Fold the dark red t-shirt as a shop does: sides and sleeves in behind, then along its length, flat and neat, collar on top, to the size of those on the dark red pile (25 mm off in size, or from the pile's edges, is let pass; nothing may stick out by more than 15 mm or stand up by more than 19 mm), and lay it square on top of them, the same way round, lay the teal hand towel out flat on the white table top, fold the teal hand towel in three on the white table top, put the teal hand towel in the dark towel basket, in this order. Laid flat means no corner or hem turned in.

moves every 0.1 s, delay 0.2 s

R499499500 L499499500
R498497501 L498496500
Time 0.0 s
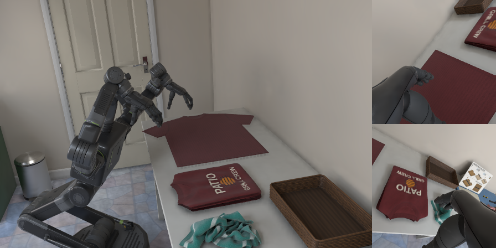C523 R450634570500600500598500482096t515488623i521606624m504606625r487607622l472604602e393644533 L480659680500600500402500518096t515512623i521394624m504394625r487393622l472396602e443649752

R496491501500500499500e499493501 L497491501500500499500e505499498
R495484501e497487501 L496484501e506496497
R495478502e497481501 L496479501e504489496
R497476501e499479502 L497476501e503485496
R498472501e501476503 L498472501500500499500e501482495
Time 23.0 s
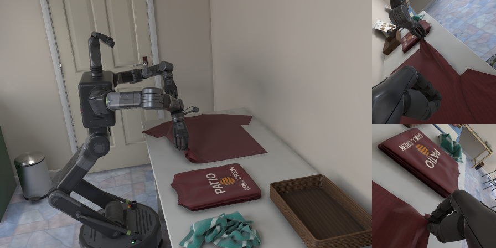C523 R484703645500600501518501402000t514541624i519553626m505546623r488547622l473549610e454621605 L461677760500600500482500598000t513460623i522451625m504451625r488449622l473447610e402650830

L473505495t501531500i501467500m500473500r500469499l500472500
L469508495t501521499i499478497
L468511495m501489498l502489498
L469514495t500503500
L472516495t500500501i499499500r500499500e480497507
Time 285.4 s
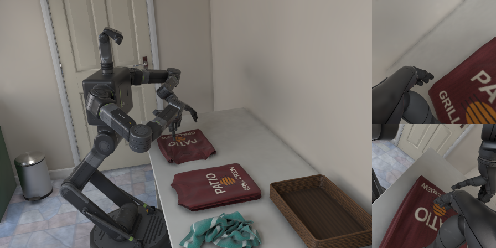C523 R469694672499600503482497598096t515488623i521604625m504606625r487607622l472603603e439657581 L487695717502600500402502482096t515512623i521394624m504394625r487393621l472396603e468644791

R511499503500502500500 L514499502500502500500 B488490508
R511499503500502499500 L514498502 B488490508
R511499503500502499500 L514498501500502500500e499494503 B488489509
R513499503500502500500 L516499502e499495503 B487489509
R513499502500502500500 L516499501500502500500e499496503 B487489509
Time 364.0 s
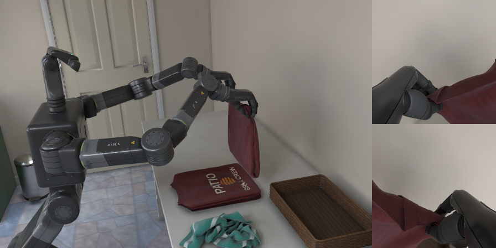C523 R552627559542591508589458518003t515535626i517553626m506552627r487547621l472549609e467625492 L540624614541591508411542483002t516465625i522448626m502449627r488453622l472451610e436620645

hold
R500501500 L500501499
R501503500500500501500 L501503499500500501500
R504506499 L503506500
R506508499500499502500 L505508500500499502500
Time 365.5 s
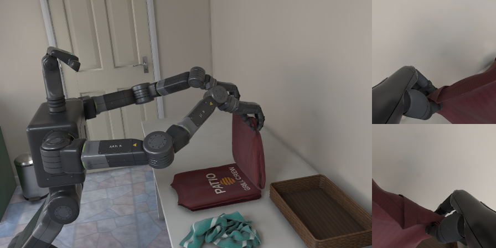C523 R558642559534594507592465520003t515535626i517553626m506552627r487547621l472549609e467630496 L545638614534594508409535480002t516465625i522448626m502449627r488453622l472451610e438625640

L499502500499500501500
R498500499500500501500 L499499500
L498497499500500500500
L498498500
hold
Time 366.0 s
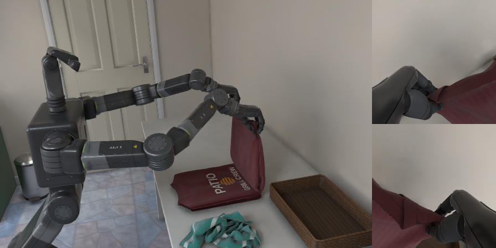C523 R558644559533594507592466520003t515535626i517553626m506552627r487547621l472549609e467631496 L545641614533594507408534480002t516465625i522448626m502449627r488453622l472451610e438626640

R499498500
hold
hold
hold
hold
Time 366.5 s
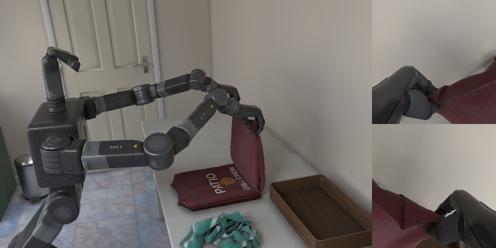C523 R558644559533594507592466520003t515535626i517553626m506552627r487547621l472549609e467631496 L545641614533594507408534480002t516465625i522448626m502449627r488453622l472451610e438626640

hold
hold
R497500499 L497500499
R495502499 L495502499
R492504499 L492505499
R489506499 L490506498
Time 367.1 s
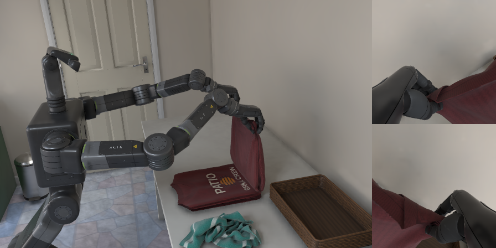C523 R558645559533594507592466520003t515535626i517553626m506552627r487547621l472549609e467631496 L545641614533594507408534480002t516465625i522448626m502449627r488453622l472451610e438627641

R487507498 L487507498
R487507497 L486507498500499500500e495504510
R486506497e498505487 L485506497
R485506496 L484505496
R484504496 L484504496
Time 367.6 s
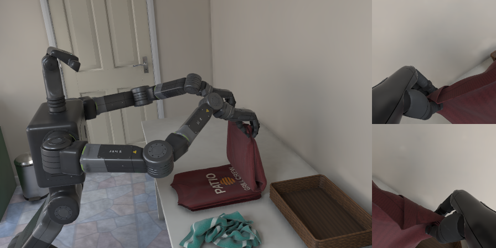C523 R553648558533594507592466520003t515535626i517553626m506552627r487547621l472549609e466635491 L539645613534594508409534479002t516465625i522448626m502449627r488453622l472451610e436629645

R484505497 L483505496
R485505497 L483505496
R486505497500500499500 L484505496500500499500
R485504496 L485505497
R484505496501500499500 L484505497501501499500
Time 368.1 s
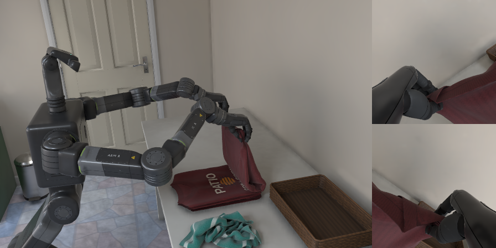C523 R545652556534594507592466520003t515535626i517553626m506552627r487547621l472549609e465638484 L531648611534594508409535479002t516465625i522448626m502449627r488453622l472451610e433632650

R485505496 L484505496
R485505496500500499500 L484505496500500499500
R485505496 L484505496
R486505496500499499500 L484505496500500499500e495503506
R486505497 L484505496e495503506
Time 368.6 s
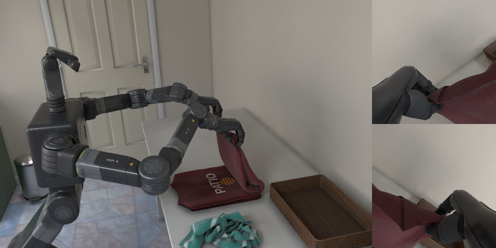C523 R537655554536593508591463520003t515535626i517553626m506552627r487547621l472549609e463643477 L523652609536593508409537479002t516465625i522448626m502449627r488453622l472451610e429636655

R486507497500500498500 L485507497500500499500e495504506
R485507497501500498500 L485508496501500498500e495505506
R486507496501500498500 L485507497501500497500
R486507496501500497500 L485508496
R486507497500500497500 L485508496500499498500
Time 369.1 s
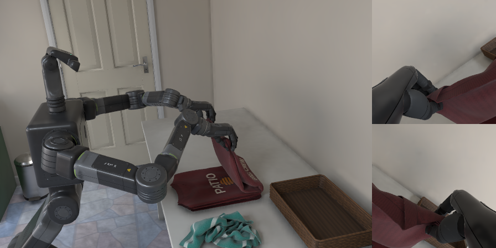C523 R531659552538592509590461520003t515535626i517553626m506552627r487547621l472549609e461646473 L516656607539592509411540480002t516465625i522448626m502449627r488453622l472451610e427638658

R486508497500499497500 L486509496501499497500
R487508497500499497500 L486509496501500497500
R487509496501500498500 L486509497501500497500
R487508496501500498500e494505490 L486509497
R486509497501500497500e494505490 L486510497500499497500
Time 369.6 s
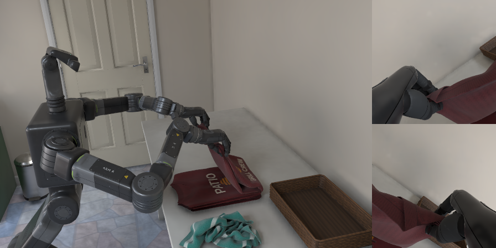C523 R524664550544589510587455520003t515535626i517553626m506552627r487547621l472549609e458652466 L509661605544589511413545480002t516465625i522448626m502449627r488453622l472451610e423643661

R487509497501499497500 L486510497500499497500
R487509497500499497500 L486511496501500497500
R488509497500500497500 L488510496501500497500
R488509497501500497500 L487511497501500497500
R488510497501500497500 L487510497501499497500
